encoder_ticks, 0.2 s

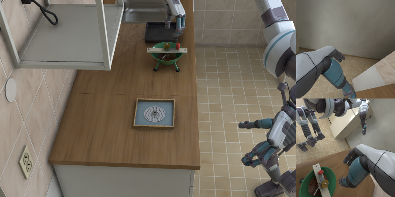R joints 48 129 -12 97 -16 81 75, 541 -529 243, 23 -2 -97, -8 100 -4, 57, tips 22 19 153, 34 97 154, 9 97 154. L joints 15 123 47 144 -112 75 -10, 622 198 219, 67 -46 -59, -45 -88 17, 119, tips 21 14 152, 30 -130 154, 6 -130 154. Torso joints 275. Base. Camera 1248 831 1216, -28 -67 -68, -91 41 -3
2590,3512,1906,3149,1868,2970,2897,57,22,19,153,34,97,154,9,97,154,2216,3448,2584,3684,770,2904,1934,119,21,14,152,30,-130,154,6,-130,154,275,0,0,2048

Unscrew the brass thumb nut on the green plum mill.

2611,3563,1797,3176,1927,2852,3082,58,22,19,153,34,97,154,9,97,155,2216,3448,2584,3684,770,2904,1934,119,21,13,152,30,-130,154,6,-130,154,276,0,0,2048
